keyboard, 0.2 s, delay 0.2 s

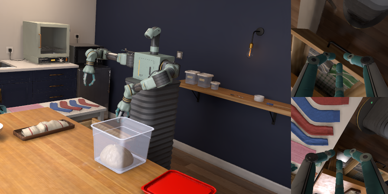R -427 542 2332, -9 99 -10, 70 -1 -71, 27, tips 0 -22 147, 19 11 146, -18 10 146. L -120 690 1942, -25 96 13, 94 20 28, 25, tips 0 21 146, 18 -10 146, -17 -10 146. Base. Camera 1579, 2 25 97, 100 -9 0

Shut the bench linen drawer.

R> x1 L> d13 f7 s10 k4 q5 j2 x11 thumb 0 1 1 index 1 0 2 middle -1 0 2
